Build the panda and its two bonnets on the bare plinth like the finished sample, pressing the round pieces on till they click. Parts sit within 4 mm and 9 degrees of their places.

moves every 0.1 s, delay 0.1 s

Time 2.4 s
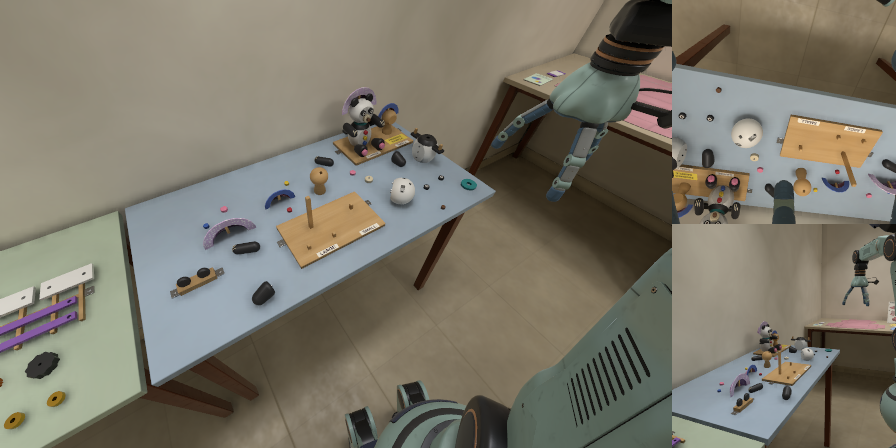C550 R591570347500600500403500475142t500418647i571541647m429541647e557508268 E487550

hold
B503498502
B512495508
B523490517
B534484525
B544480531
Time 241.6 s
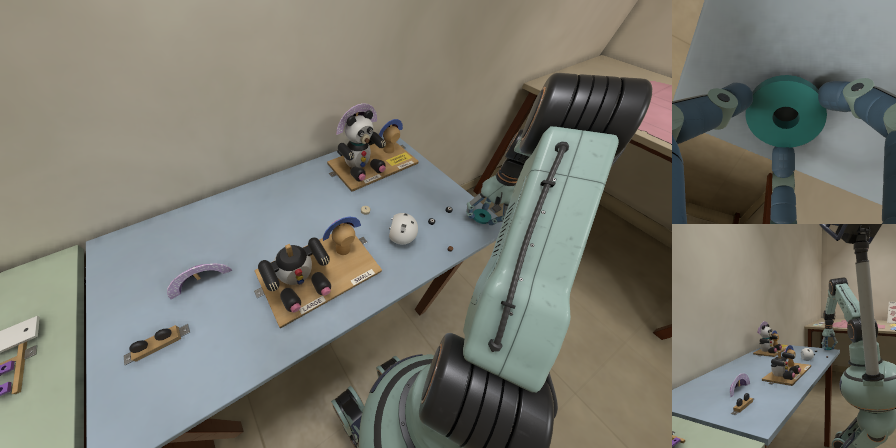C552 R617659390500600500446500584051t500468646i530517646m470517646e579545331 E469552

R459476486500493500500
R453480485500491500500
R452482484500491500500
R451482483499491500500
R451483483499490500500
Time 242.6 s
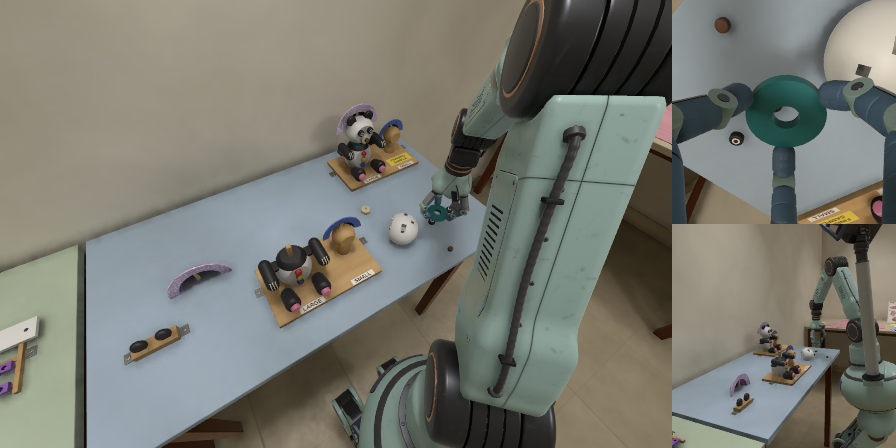C552 R569637372502600500422501562051t500468646i530516646m471517646e551518309 E469552

R451485484499489501500
R451485484499489501500
R451485483499489501500
R452485484499489500500
R451485484499489500500
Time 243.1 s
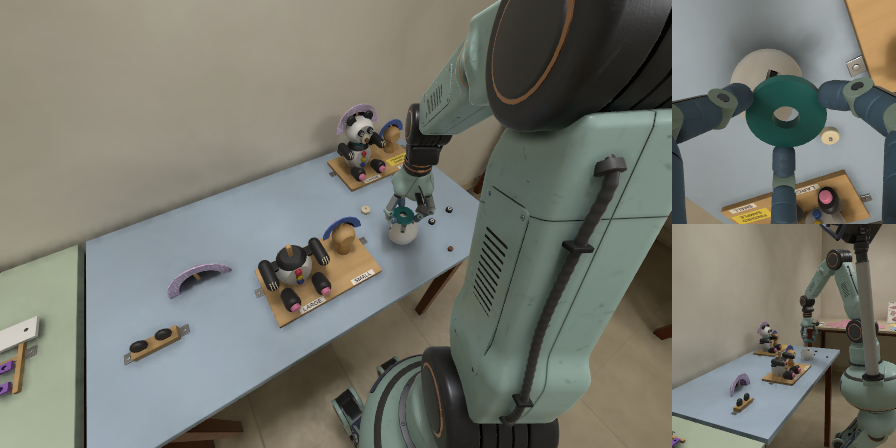C552 R542629362502600501410502544051t500468646i530516646m471517646e541511295 E469552

R450485484499489501500
R451485484500489501500
R451487483500489501500
R450490483499489501500
R449493484499490500500
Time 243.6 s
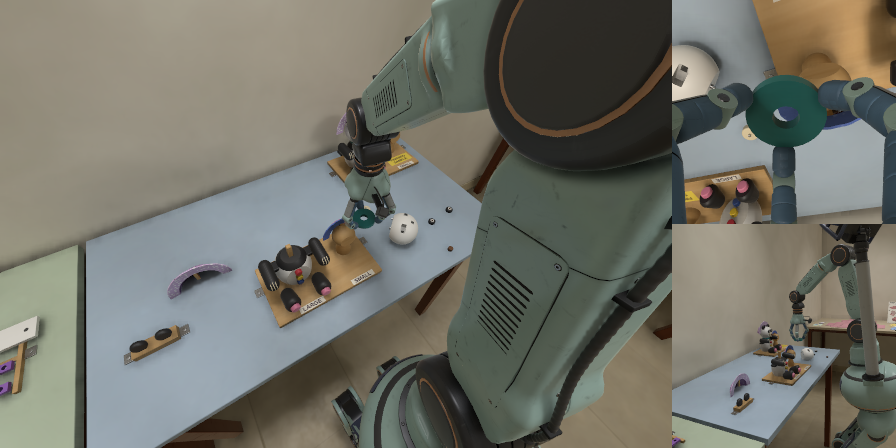C552 R516621352503600501403502524051t500468646i530516646m471517646e537508284 E469552

R449496484499490500500
R448498483499490501500i495499499
R449500483499491501500
R451503484500492501500
R455507486500493501500
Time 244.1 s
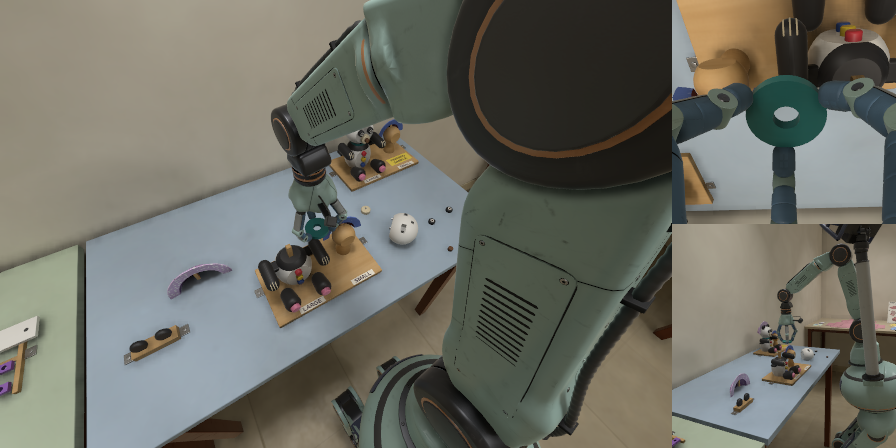C552 R488618341503600501400503506051t500468646i530517646m471517646e532509284 E469552

R469514490499495501500
R482519494499497501500
R492513498
hold
hold
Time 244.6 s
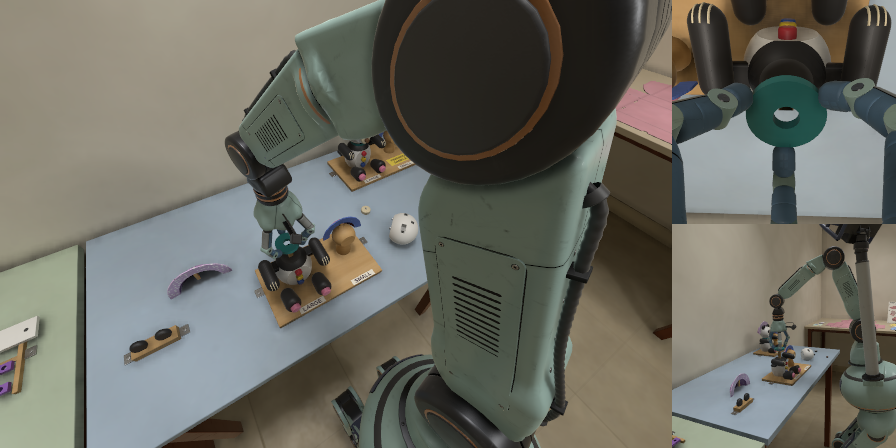C552 R474625336503600500400503497051t500468646i530517646m471517646e524512288 E469552

hold
R501502501500500501500
R501505501
R501505501501500501500
R500505500
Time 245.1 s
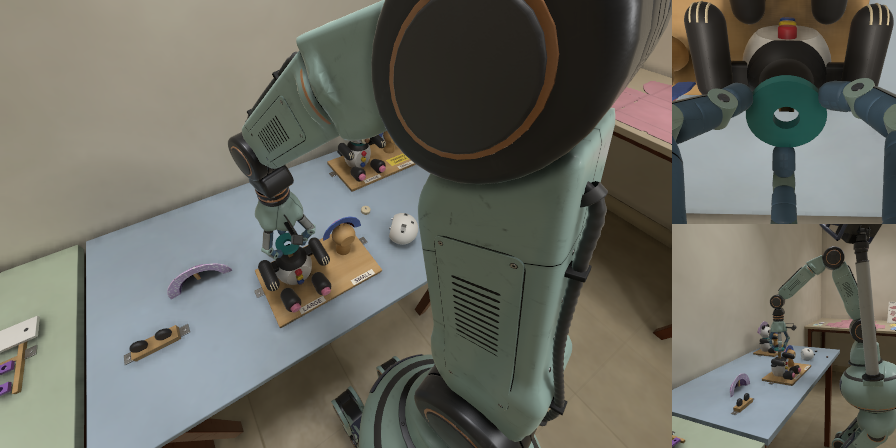C552 R474626336501600500400501497051t500468646i530517646m471517646e524512289 E469552

R500504500
R500504500
R500504500
R500503500
hold
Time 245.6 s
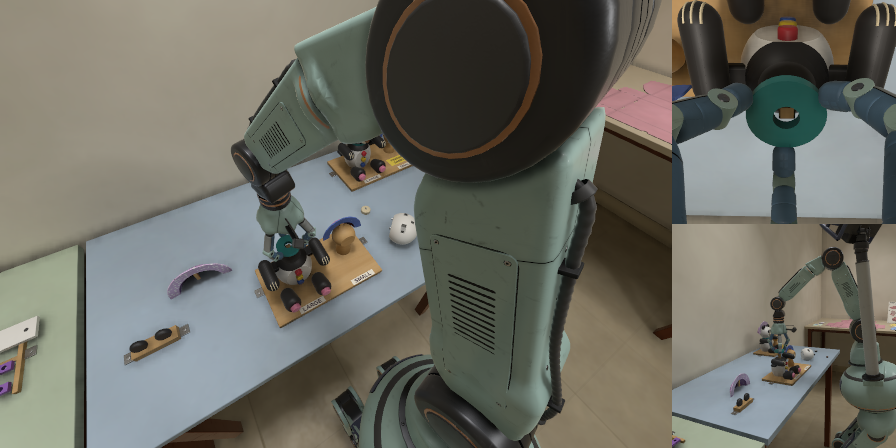C552 R474628336501600501400501497051t500468646i530517646m471517646e524513289 E469552

hold
R500505500
R500510500
R500514500
R500515500
